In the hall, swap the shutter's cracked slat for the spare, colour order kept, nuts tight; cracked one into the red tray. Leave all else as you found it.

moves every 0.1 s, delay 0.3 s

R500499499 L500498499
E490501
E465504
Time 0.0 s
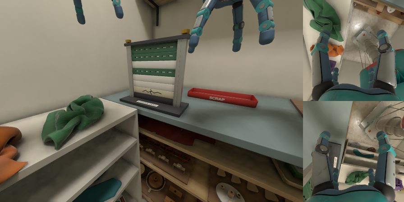C520 R536491310501600499411500454126t500427623i572500623m500572623r428500623e608450314 L470475304500600499589500545126t500573623i573500623m500427623r427500623e419435255 E473520

E433508
E406512
E396513
E406512
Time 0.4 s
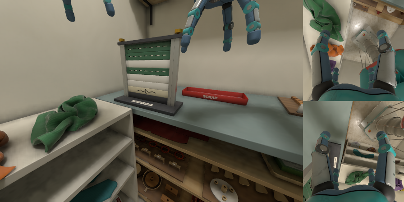C521 R526491313501600499417500444126t500427623i572500623m500572623r428500623e597450327 L460475300500600499583500555126t500573623i573500623m500427623r427500623e416435244 E466521

L501499500 E435508
hold
hold
hold
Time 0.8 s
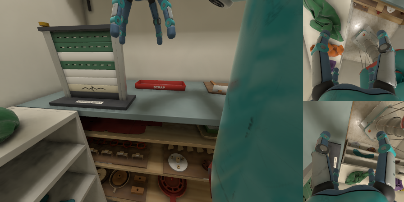C524 R490490316501600499446500416126t500427623i572500623m500572623r428500623e549449356 L435473277501600499555500584126t500573623i573500623m500427623r427500623e416434209 E443524

R501498500
hold
hold
hold
R501497499 L501496499
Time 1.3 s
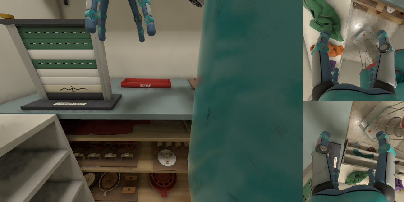C524 R485489315501600500450500413126t500427623i572500623m500572623r428500623e543449358 L432473274501600499551500586126t500573623i573500623m500427623r427500623e417434205 E440524

R501492499e498499501 L501491499e499496500
R501485500e497495502 L501485499e499490500
R501480500e497488501 L501480499e500484500
R501476499e497485500 L501476499e502481500
R501473499e496484500 L501473500e503480501
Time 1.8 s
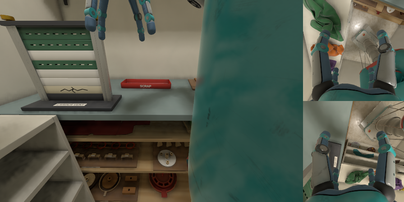C524 R485489315501600499450500413126t500427623i572500623m500572623r428500623e543451358 L433473274500600499551500586126t500573623i573500623m500427623r427500623e417434205 E440524

R501474499e497484500 L501474500e503480501
R501477500e498483500 L501477500e502481500
R500479500e499483500 L501479499e501482500
R500478499e498483500 L501479499e501482500
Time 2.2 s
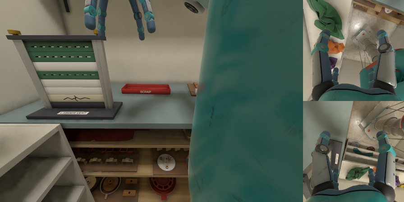C524 R485488315501600499450500413126t500427623i572500623m500572623r428500623e541453359 L432472274501600499551500586126t500573623i573500623m500427623r427500623e418435205 E440524

R501480499e498484500 L500480499e501482500
R501480500e499485500 L500479500e501482500
R501479500e499484500 L501479500e501482500
R501479500e499484500 L501479500e501482500
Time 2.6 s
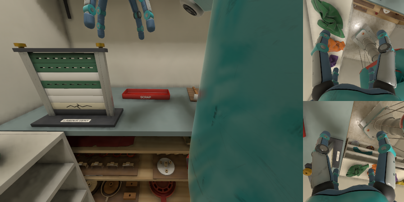C524 R485488315501600499450500413126t500427623i572500623m500572623r428500623e540455359 L432472274501600499551500586126t500573623i573500623m500427623r427500623e418436205 E440524

R500480500e498484500 L501480499e500482500
R500480499e498483500 L501480499e500482500
R501479499e498483500 L501479500e500482500
R501478500e498484500 L500478500e500481500
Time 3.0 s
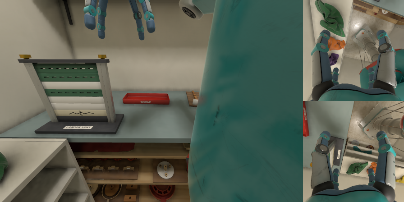C524 R485488316501600499450500413126t500427623i572500623m500572623r428500623e540457359 L432472274501600499551500586126t500573623i573500623m500427623r427500623e418438205 E440524

R501480500e498484500 L501480500e499482500
R501485499e499486501 L501485499e498484500
R501491499e497494500 L501492499
hold
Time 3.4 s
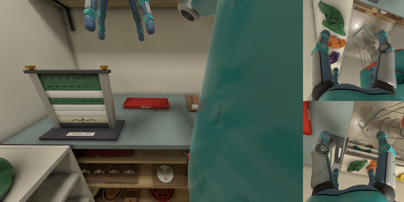C524 R485489316501600499450500413126t500427623i572500623m500572623r428500623e539459359 L432473275501600499551500586126t500573623i573500623m500427623r427500623e418439206 E440524

hold
hold
R501498500
hold
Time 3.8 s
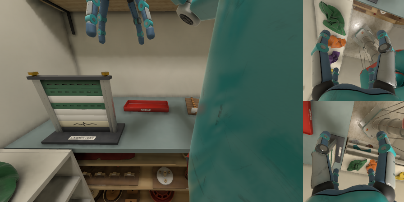C524 R485491315501600499450500413126t500427623i572500623m500572623r428500623e538461359 L432475274501600499551500586126t500573623i573500623m500427623r427500623e418439206 E440524

B500500498
B501500491
B502500479
B504499466
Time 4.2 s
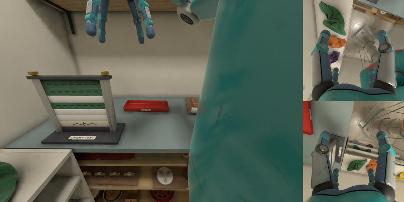C524 R485491316501600499450500413126t500427623i572500623m500572623r428500623e539461359 L432475274501600499551500586126t500573623i573500623m500427623r427500623e418439206 E440524

L502498500 B505498456
R501499500 B505497448
L500499501 B507495441
R501499500 L501499501 B508494435
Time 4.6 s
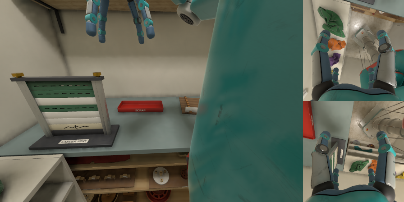C524 R485490316501600499450500413126t500427623i572500623m500572623r428500623e536461360 L432474274500600500551500586126t500573623i573500623m500427623r427500623e418439204 E440524

B508491436
B508488436
B509486434
B510483438
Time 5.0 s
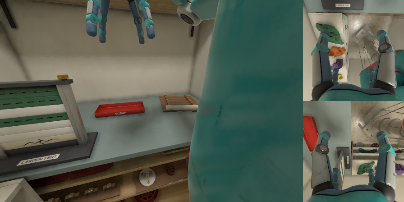C524 R485491316501600499450500413126t500427623i572500623m500572623r428500623e539461359 L432475275501600499551500586126t500573623i573500623m500427623r427500623e418439206 E440524

R500499501 L500499501 B509481444
B508479451
B507476458
B506474467
